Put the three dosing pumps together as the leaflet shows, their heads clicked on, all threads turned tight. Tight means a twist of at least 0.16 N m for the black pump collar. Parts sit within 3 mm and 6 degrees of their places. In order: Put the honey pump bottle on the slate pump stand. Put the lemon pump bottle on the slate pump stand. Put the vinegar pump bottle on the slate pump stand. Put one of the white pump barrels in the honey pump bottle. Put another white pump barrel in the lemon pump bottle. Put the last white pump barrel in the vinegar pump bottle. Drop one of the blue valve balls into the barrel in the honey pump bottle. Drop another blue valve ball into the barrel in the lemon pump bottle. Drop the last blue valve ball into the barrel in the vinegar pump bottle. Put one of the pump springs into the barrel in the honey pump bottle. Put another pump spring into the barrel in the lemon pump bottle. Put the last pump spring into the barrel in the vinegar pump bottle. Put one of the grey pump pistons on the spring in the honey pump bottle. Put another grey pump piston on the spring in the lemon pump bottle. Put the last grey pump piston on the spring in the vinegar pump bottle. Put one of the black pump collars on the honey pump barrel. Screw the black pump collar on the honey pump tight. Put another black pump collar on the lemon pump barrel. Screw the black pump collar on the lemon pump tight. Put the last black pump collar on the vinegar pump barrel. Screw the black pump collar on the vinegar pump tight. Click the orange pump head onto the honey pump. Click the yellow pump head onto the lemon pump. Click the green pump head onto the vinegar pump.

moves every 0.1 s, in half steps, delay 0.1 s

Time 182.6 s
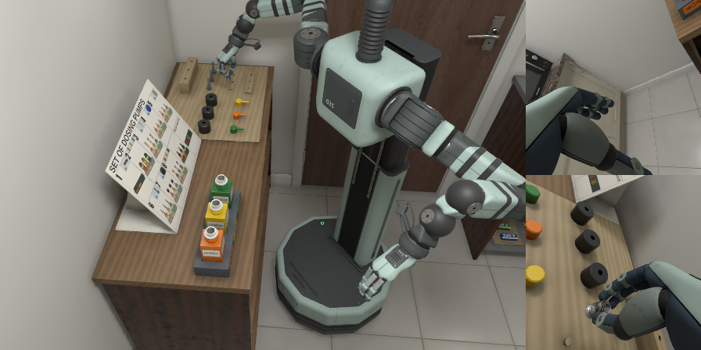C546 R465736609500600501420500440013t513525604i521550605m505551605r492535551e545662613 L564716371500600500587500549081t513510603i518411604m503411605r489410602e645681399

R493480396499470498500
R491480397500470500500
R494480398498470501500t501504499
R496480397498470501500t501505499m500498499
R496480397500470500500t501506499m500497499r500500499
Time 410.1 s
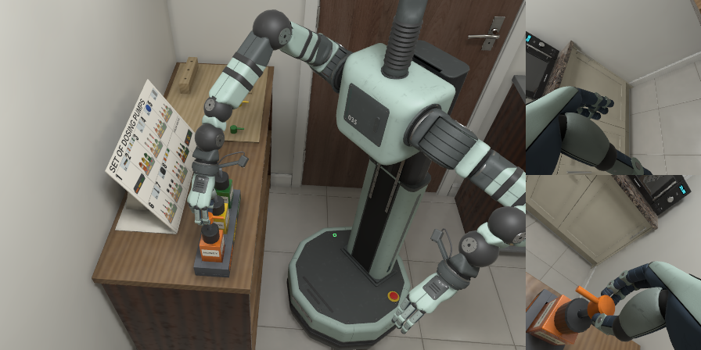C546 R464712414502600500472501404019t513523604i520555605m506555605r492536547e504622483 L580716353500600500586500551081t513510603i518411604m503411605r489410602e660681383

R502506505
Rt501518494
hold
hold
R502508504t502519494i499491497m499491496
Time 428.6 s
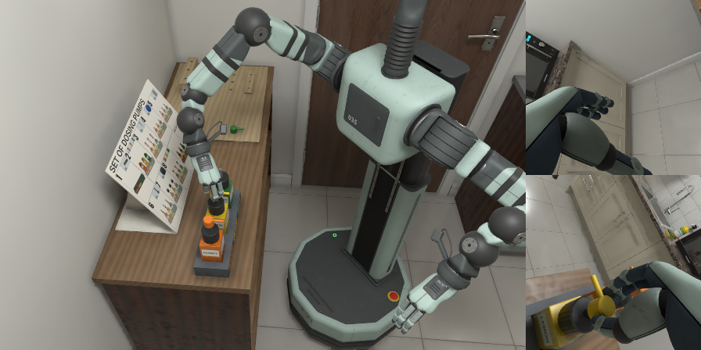C546 R467715437502600499539498408022t513521604i521556605m505556605r492536547e493625495 L580716353500600500586500551081t513510603i518411604m503411605r489410602e660681383

Rt500494500i500506500m500506500r500499502
Rt500495500r500498505
Rt500497500r500498506
R502496504r500499505
R502486504r500500504
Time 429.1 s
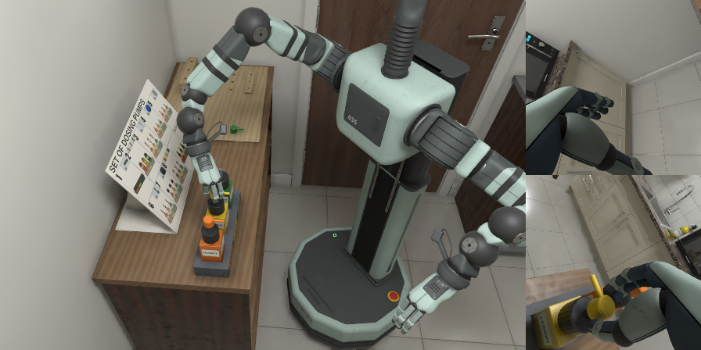C546 R467715437502600499539498408034t512516604i521562605m505562605r492534551e493625495 L580716353500600500586500551081t513510603i518411604m503411605r489410602e660681383

R502474504
R500464511500502500500i499500500
R500460524500506500500i499501500m501501500
R498470554500512500500
R497482582500514500500t500499500
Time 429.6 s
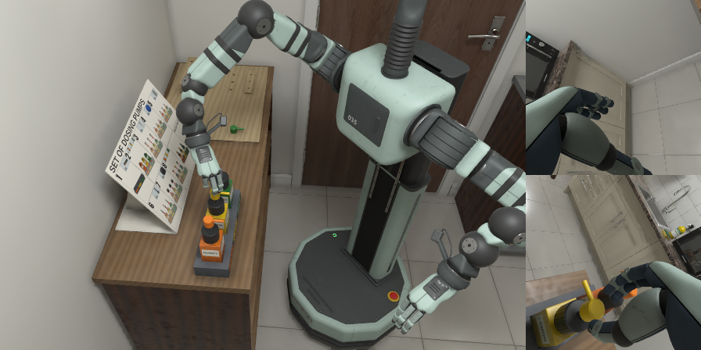C546 R467708439502600499537498407034t512516604i520562605m505562605r492534555e496620498 L580716353500600500586500551081t513510603i518411604m503411605r489410602e660681383

R498496599500514500500
R501506605500514500500i500501500m500501500
R502514607500512500500
R503520604500512500500
R504524603502512499500
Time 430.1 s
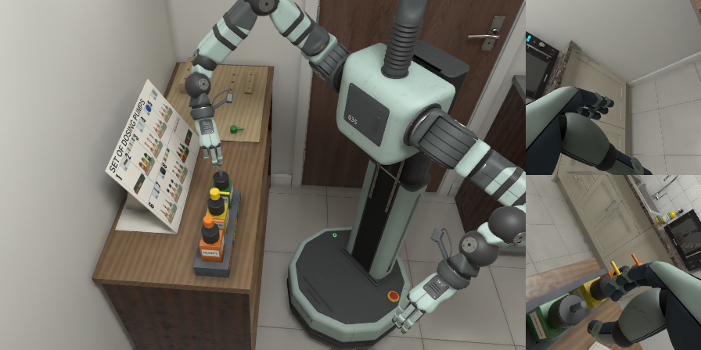C546 R466707465502600499524498403036t512515604i520564605m506564605r492534555e499613510 L580716353500600500586500551081t513510603i518411604m503411605r489410602e660681383

R504526603502510499500i500501500m500501500
R505528605500510500500
R507532604501510502500t500499500
R508534602503510501500
R507536600502512499500
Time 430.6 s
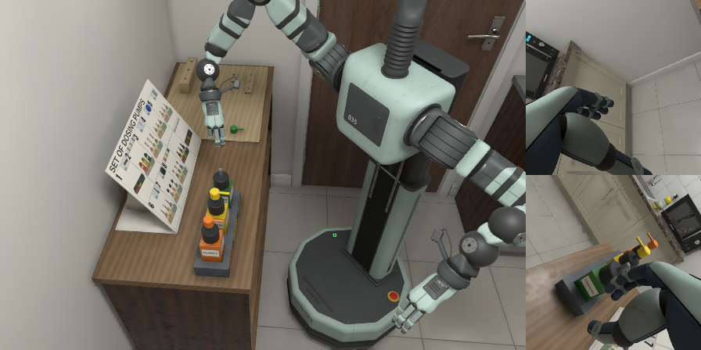C546 R467715493501600499514498401038t512515604i520565605m506565605r492534555e498613523 L580716353500600500586500551081t513510603i518411604m503411605r489410602e660681383

R509538599502514499500
R509540599500514500500
R510540596500514500500
R510542596503516501500
R512546595503518501500
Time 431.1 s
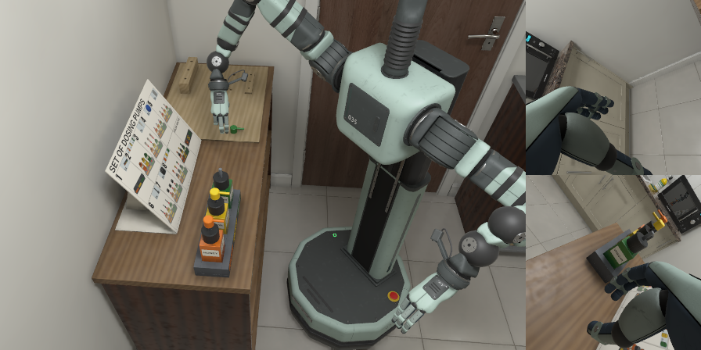C546 R469725520501600499501499400038t512514604i520565605m506565605r492534555e494619538 L580716353500600500586500551081t513510603i518411604m503411605r489410602e660681383

R513548593500518500500
R512550591500520500500
R513554588503524501500
R512556576503524501500
R511556559500522500500
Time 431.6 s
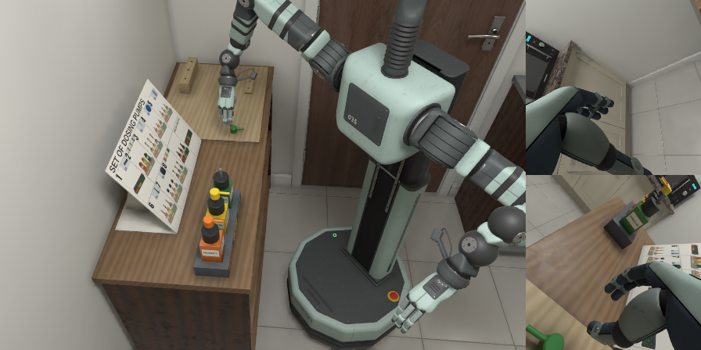C546 R472739545501600499482500402038t512514604i520565605m506565605r492534555e492631555 L580716353500600500586500551081t513510603i518411604m503411605r489410602e660681383

R507546534500514500500
R503530512501506502500
R501514502
hold
hold
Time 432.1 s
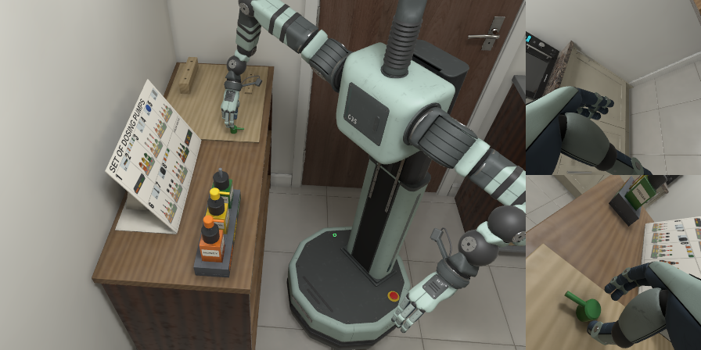C546 R473750553500600499471500404038t512514604i520565605m506565605r492534555e493641563 L580716353500600500586500551081t513510603i518411604m503411605r489410602e660681383

hold
hold
hold
R502498499
R503498497
R503498497
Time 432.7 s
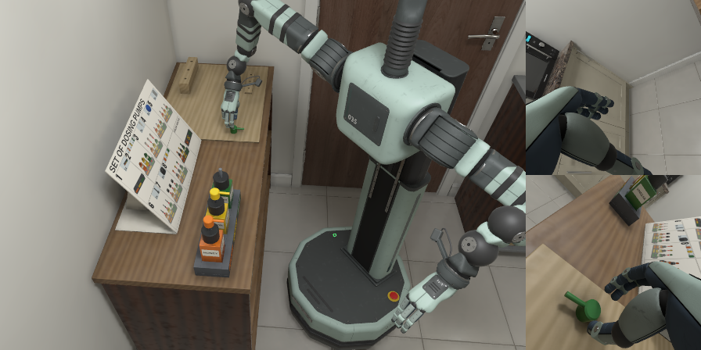C546 R473750553500600500471500404038t512514604i520565605m506565605r492534555e493641563 L580716353500600500586500551081t513510603i518411604m503411605r489410602e660681383

hold
hold
R503514501
R503528501
R502532504
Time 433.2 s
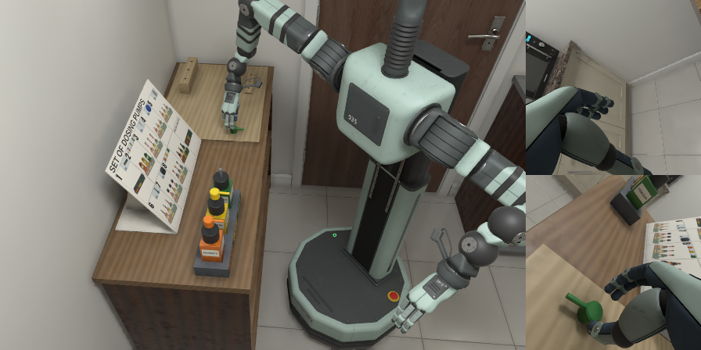C546 R473752553500600500471500404038t512514604i520565605m506565605r492534555e493641563 L580716353500600500586500551081t513510603i518411604m503411605r489410602e660681383

R501526502500500500500
R502514499
R502504499
hold
R503498501t500501500i500499500m500499500
Rt500505500i500495500m500495500
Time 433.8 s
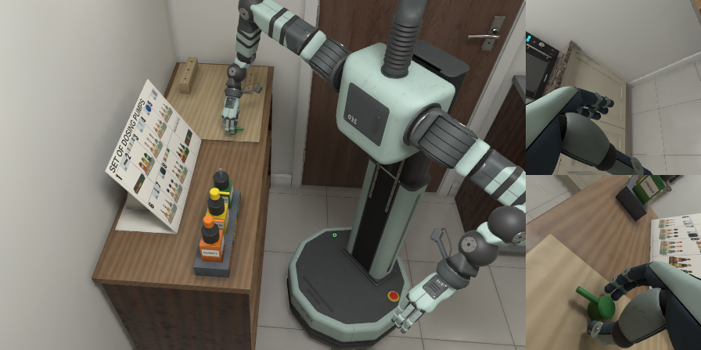C546 R473757553500600500471500404038t512514604i520565605m506565605r492534555e492646566 L580716353500600500586500551081t513510603i518411604m503411605r489410602e660681383

Rt500508500i500492500m500492500
Ri500493500m500493500
Rt501509499i500496499m499496499
Rt500498500i500499500m500499500
Rt500497500i500497500m500497500
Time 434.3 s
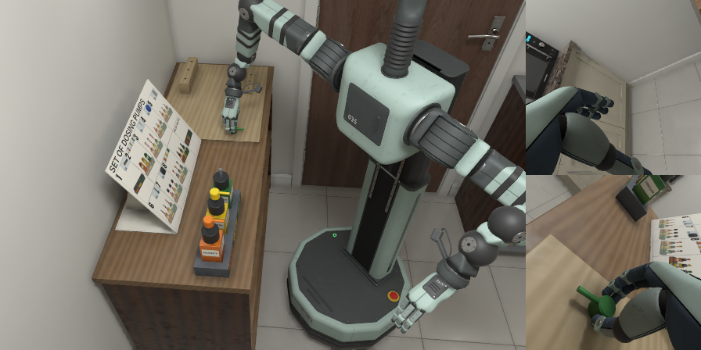C546 R473757553500600500471500404022t513522604i520557605m505557605r492534555e492646566 L580716353500600500586500551081t513510603i518411604m503411605r489410602e660681383

Rt501509498i500495499m500495499
Rt503525492i499488497m499489496r500500498
Rt505537483i498483493m499484492
Rt504534484m499484492r500500498
R503492501i497481493m499482492r500500498
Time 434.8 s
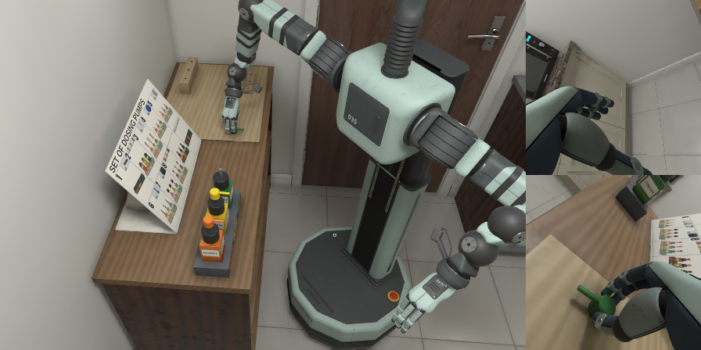C546 R473757553500600500471500404018t513525604i520555605m505555604r492534553e492646566 L580716353500600500586500551081t513510603i518411604m503411605r489410602e660681383

R503484501t503531485i497482493m500483492r500500498
R502482499t503529487i497483494m501485493r500500498
R503484501t502525490i498487496m502488495r500500498
R503488501t501521492i497489497m500490496r500500498
Rt501518494i498491497m500491497r500500498
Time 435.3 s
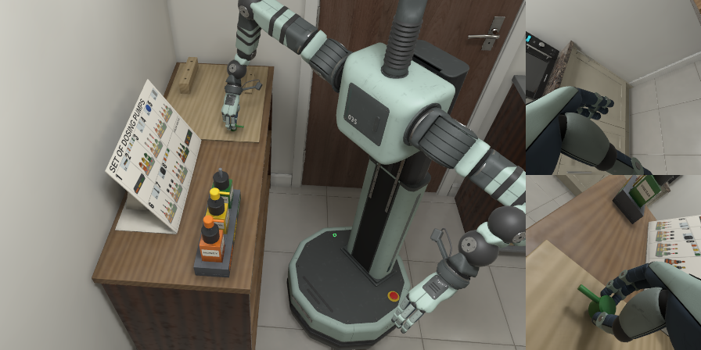C546 R473753553500600500471500404018t513525604i521554605m505555605r492534551e492643564 L580716353500600500586500551081t513510603i518411604m503411605r489410602e660681383

Rt501515495i498492497m500492497r500501498
R501500502t500512497i498493498m500493498r500501498
R501498502t500511497i498494498m500494498
R502488499t501513496i498492498m500492497r500501499e504490498
R501472493t501516495m500491496r500501499e505476491
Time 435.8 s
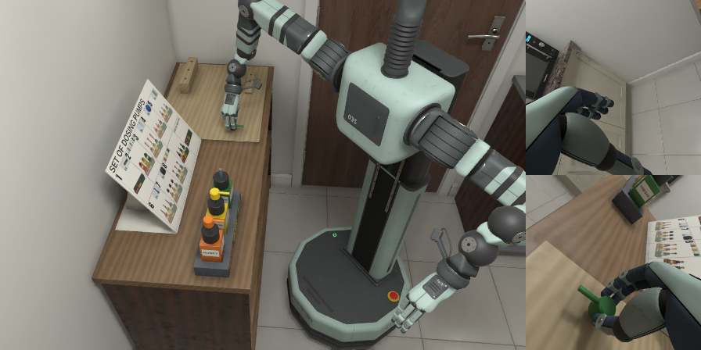C546 R473752553500600500471500404019t512523604i520554605m505555605r492535548e492643564 L580716353500600500586500551081t513510603i518411604m503411605r489410602e660681383

R499452474500496500500t502519494i498490497m500490496e501458473
R497438455500494500500t502520493i498489496
R494434437499494498500m500490496
R493432424499494498500
R493436420
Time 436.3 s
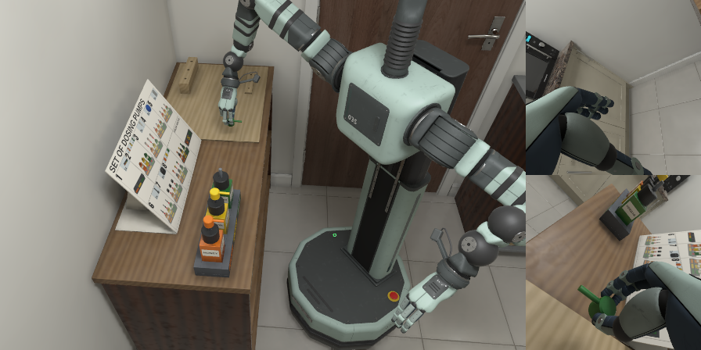C546 R471738541501600500475500403018t512524604i520554605m504555605r492536547e493631555 L580716353500600500586500551081t513510603i518411604m503411605r489410602e660681383

R494438417498496501500t502521493m501489496
R494442417
R493444416497498499500
R494444413t502520493i498490497m500490496
R494446413497498499500t501519494
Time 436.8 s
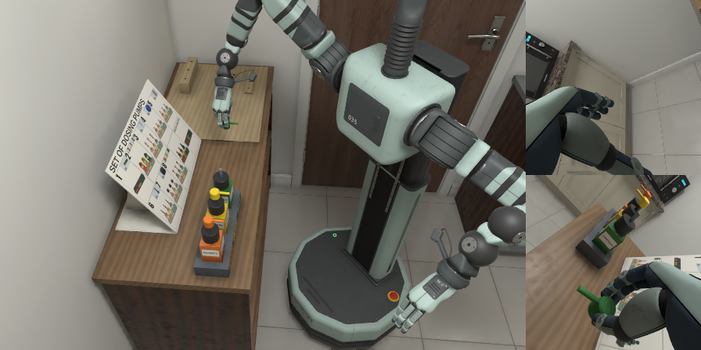C546 R469722518501600499477499403018t512524604i520554605m506555605r492536547e498615538 L580716353500600500586500551081t513510603i518411604m503411605r489410602e660681383

R496450412t501518494i498491497m499491496
R495450410t501517494
R497452409t502517495
R497456409497500499500
R498460407t502519494
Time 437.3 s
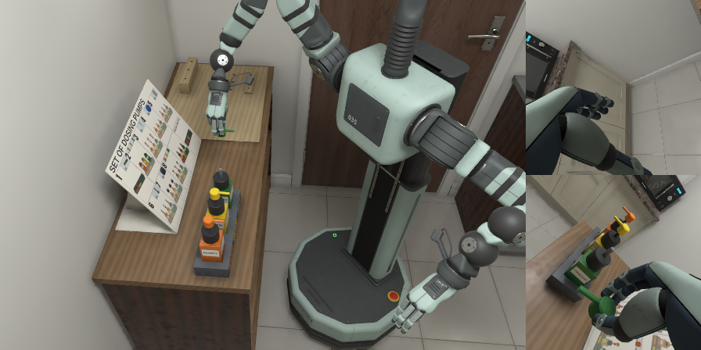C546 R468708493502600499478499402019t512523604i520554605m504555605r492536547e506606523 L580716353500600500586500551081t513510603i518411604m503411605r489410602e660681383

R497464405497502499500i498490497m501491496
R501470403
R501480405
R503496420
R502510440
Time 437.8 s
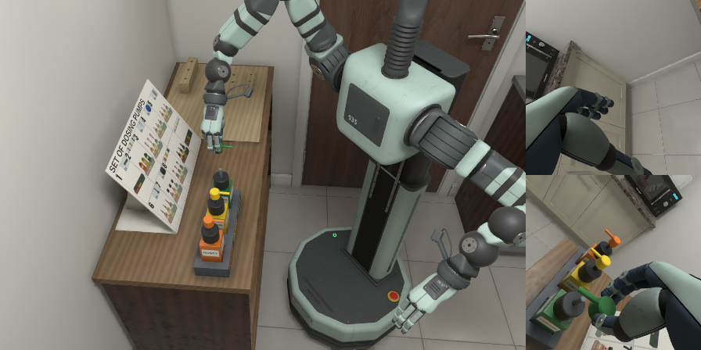C546 R468701466503600498477499403019t512523604i520554605m506555605r492536547e512603509 L580716353500600500586500551081t513510603i518411604m503411605r489410602e660681383

R501520469497500499500
R501522493
R500514504
hold
hold
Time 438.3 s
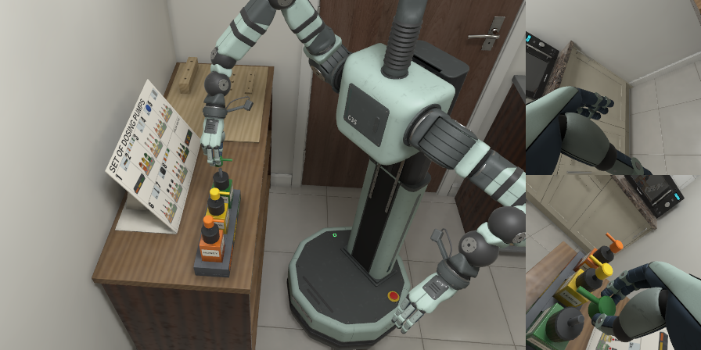C546 R468705460504600497477498403019t512523604i520554605m506555605r492536547e510606504 L580716353500600500586500551081t513510603i518411604m503411605r489410602e660681383

hold
hold
hold
R501500506
R501500506
hold
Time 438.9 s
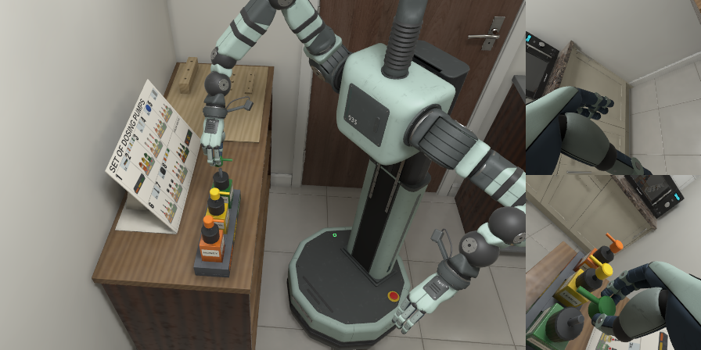C546 R469705460503600497477498403019t512523604i520554605m506555605r492536547e509606504 L580716353500600500586500551081t513510603i518411604m503411605r489410602e660681383

hold
R503502507503504501500
R506506513504506500500
R505512511
R502520505500502500500
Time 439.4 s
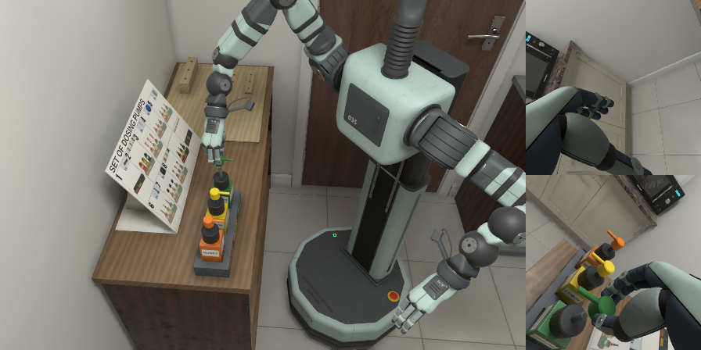C546 R469706461503600499475500403019t512523604i520554605m506555605r492536547e510606503 L580716353500600500586500551081t513510603i518411604m503411605r489410602e660681383

R500524504500502500500
R500524504
R501522502
R503518501
R502510504i498491497m500492497
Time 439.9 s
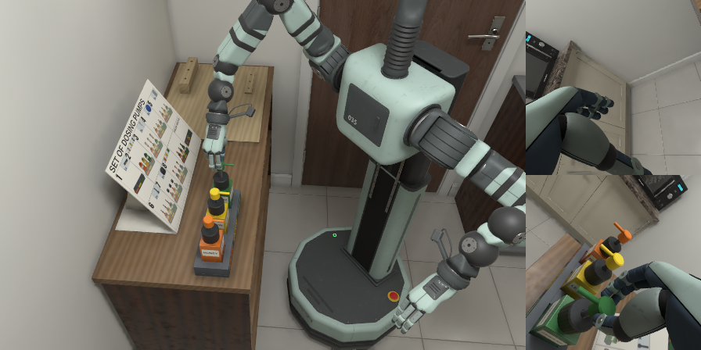C546 R469712461503600499474500403019t512523604i520554605m506555604r492536547e507609502 L580716353500600500586500551081t513510603i518411604m503411605r489410602e660681383

hold
hold
Rt502520493i498490497m499491497
hold
R502508504
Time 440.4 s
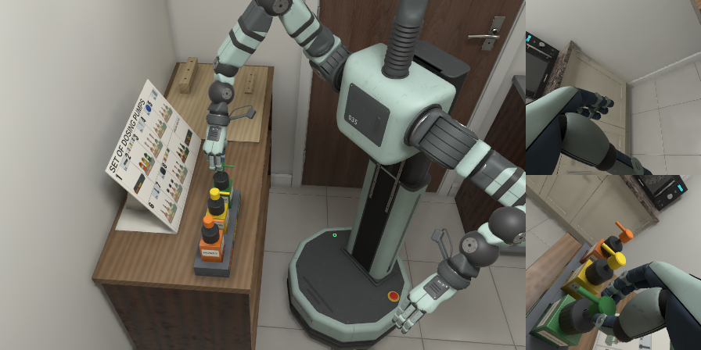C546 R469713461503600499474500403019t512523604i520554605m505555604r492536547e506609501 L580716353500600500586500551081t513510603i518411604m503411605r489410602e660681383

R502512504t503521492i499489496m500490496
R502516504
R500520504t502521492
R500522504t502523491i498488496m500489496
R500522504t503524491
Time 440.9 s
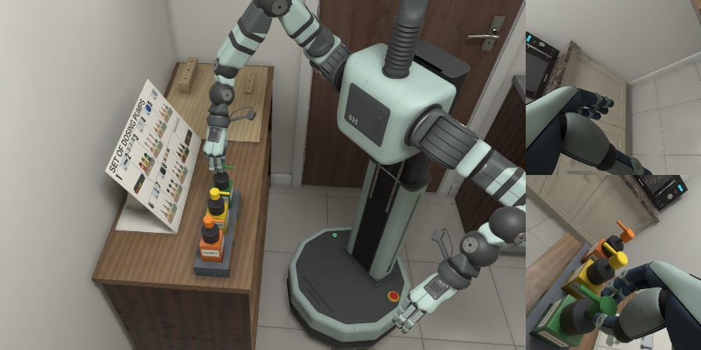C546 R469714461503600499474499403018t513524604i520554605m505555604r492536547e505610501 L580716353500600500586500551081t513510603i518411604m503411605r489410602e660681383

Rt503525491i497487496m500488496
R502516505i498489497
R502512505
R501508506
R500504504
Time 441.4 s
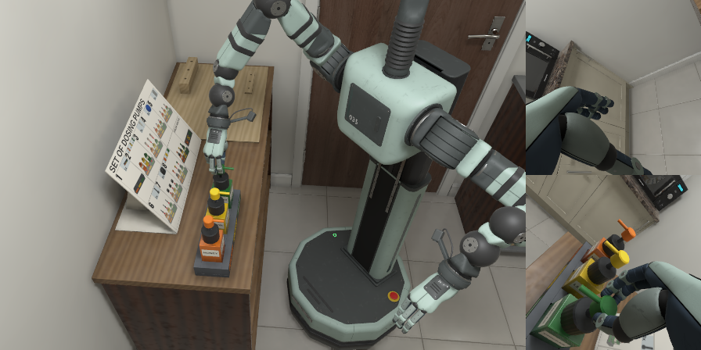C546 R469715461502600498474499403018t513524604i521554605m504555604r492536547e505611501 L580716353500600500586500551081t513510603i518411604m503411605r489410602e660681383

R502500504t502522492i497489496m500489496
Rt502520493i497490497
Rt502519494m500490496
Rt502518494i498491497
Rm501491497
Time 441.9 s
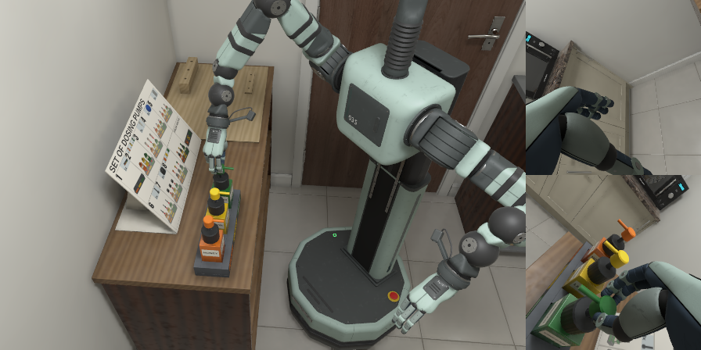C546 R469715461503600499474500403018t513524604i520554605m504555605r492536547e505610501 L580716353500600500586500551081t513510603i518411604m503411605r489410602e660681383

Rt502518494
R499500503500498500500
R499498503500494500500t501519493m500490496
R501498502500494500500
R501498502500494500500t501515496i499492498m500492497
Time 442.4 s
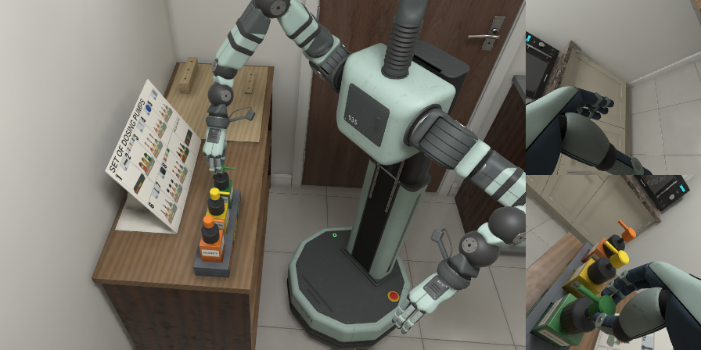C546 R469715461503600499476500403019t513524604i520555605m505555605r492536547e505610501 L580716353500600500586500551081t513510603i518411604m503411605r489410602e660681383

Rt501505499i500497499m500497499
Rt500499500i500501500m500501500
R501498502
Ri499501500m500501500
Rt500499500i500501500m500501500
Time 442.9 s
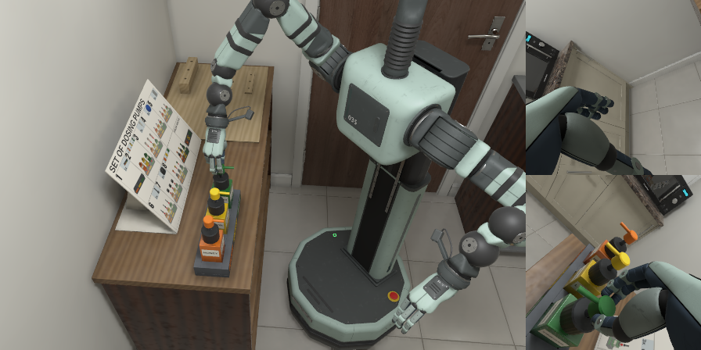C546 R469715461503600499478500402022t513522604i520556605m505556605r492536547e505611501 L580716353500600500586500551081t513510603i518411604m503411605r489410602e660681383

Rt500497500i500503500m500503500
Rt500494500i500506500m500506500r500499502
Rr500498505
Rm500503500r500498506
R499498503r500499505
